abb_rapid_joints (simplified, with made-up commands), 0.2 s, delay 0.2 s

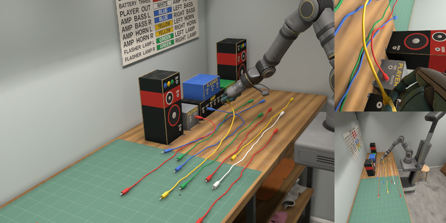R joints 33 32 10 114 -78 -31 -13, 549 -111 88, 58 -31 -76, 49 87 1, 2, tips 15 30 90, 15 51 92, 6 38 54. Torso joints 547. Base. Camera -164 1314 664, 54 -76 -35, -83 -56 -7
MoveAbsJ [32.8,31.8,9.8,114.0,-78.3,-31.3,-12.7], v10, fine, tool0;
g_MoveTo 1.6;
Set_thumb [15.1,30.1,89.9];
Set_index [14.9,50.9,91.7];
Set_middle [5.7,37.7,54.0];
Set_torso [547.4];
Set_base [0.0,0.0,0.0];

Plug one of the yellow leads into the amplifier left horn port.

MoveAbsJ [20.0,38.1,1.7,99.5,-112.6,-27.5,11.3], v300, fine, tool0;
g_MoveTo 0.5;
Set_thumb [15.1,34.1,87.9];
Set_index [15.9,46.8,89.7];
Set_middle [5.7,37.9,53.7];
Set_base [0.0,-0.2,0.0];
